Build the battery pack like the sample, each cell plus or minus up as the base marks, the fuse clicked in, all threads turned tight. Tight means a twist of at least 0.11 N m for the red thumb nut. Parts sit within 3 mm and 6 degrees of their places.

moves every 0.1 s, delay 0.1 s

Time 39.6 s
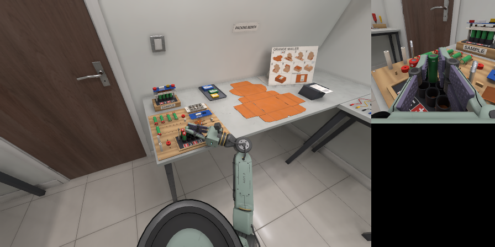C545 R504612351408500539539500592017e549655249 E504544

R500505500
R500504500
R500503500
hold
hold
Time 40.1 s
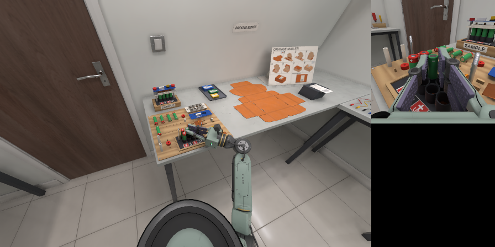C545 R504614351408500539539500592017e547656248 E504544

R499501500500500500510
R499501500500500500504
R500500500
hold
R501495500
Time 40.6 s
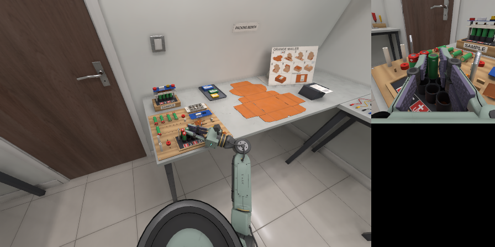C545 R504614351408500539539500592022e547656248 E504544

R503488499
R503478498499500500500
R501466499499500499500
R495465501496502496500
R487476504490505491500
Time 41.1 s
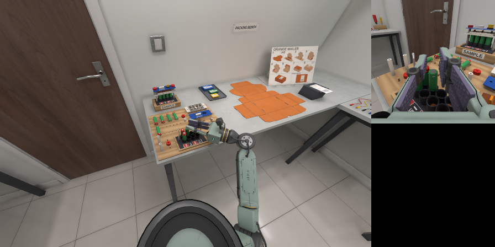C545 R504603351408502539539501592022e553652250 E504544

R481488506485508487500
R477499507483510484500
R475506508482511482500
R474509508481511481500
R474510508481511481500
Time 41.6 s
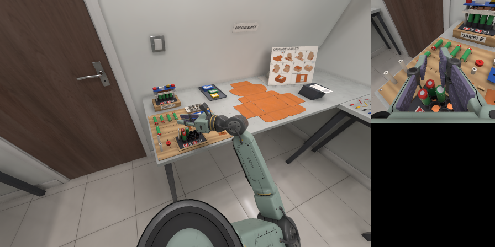C545 R493601355421539547555513582022e572632257 E504544

R474512509481511482500
R473512510480511482500
R473512510480511482500e492438561
R473512510481511481500e479441564
R473512510481511481500
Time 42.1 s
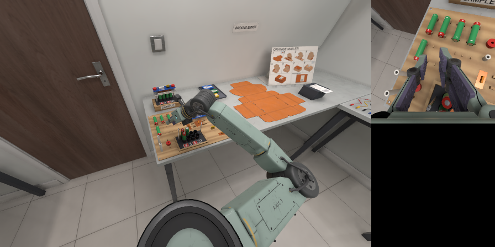C545 R479607359449577538575517564022e579598284 E504544

R473512510481511481500
R473512510481511482500
R473513510481511482500
R474512510482510483500
R480510508486508486500
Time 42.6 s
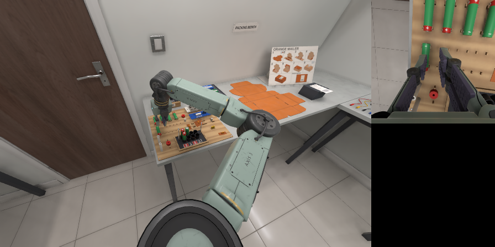C545 R463614365489599510591506541022e549570318 E504544

R486507506491506490500
R491504503495503494500
R496502501498501497500
R498501501499501499500
hold
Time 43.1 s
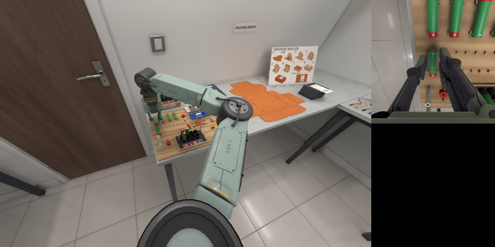C545 R459616367500600500594500535022e538567324 E504544

hold
hold
R500508500500499500500
R500515500
R500517500500499500500
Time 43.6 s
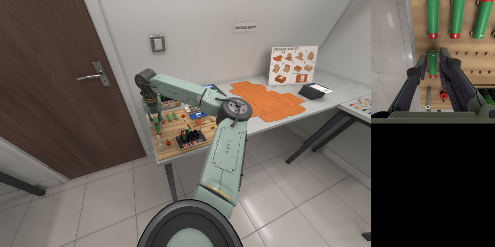C545 R459618367500600500593500536022e538568325 E504544

R500513500
R500509500
R500505500
hold
R500501500500500500488
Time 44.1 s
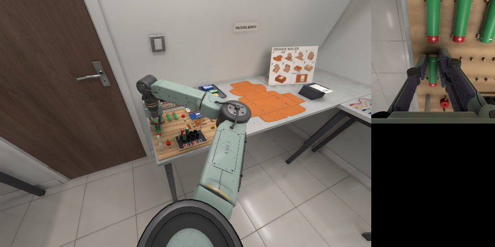C545 R459623367500600500593500536022e538571325 E504544

hold
hold
hold
hold
hold
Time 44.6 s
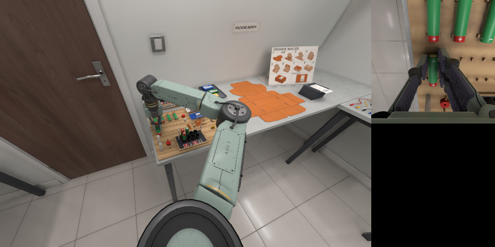C545 R459624367500600500593500536018e538571325 E504544

R500499500
R500492500
R501482499
R502469498501499502500
R505459498504498504500
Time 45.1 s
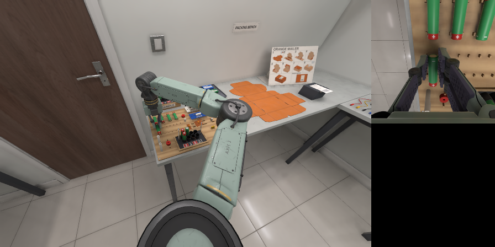C545 R459618367500600501593500536017e538569324 E504544

R511457495509495508500e527490484
R518460491514493513500e544501474
R523468489517492516500
R525476488518491517500
R526482488519490518500
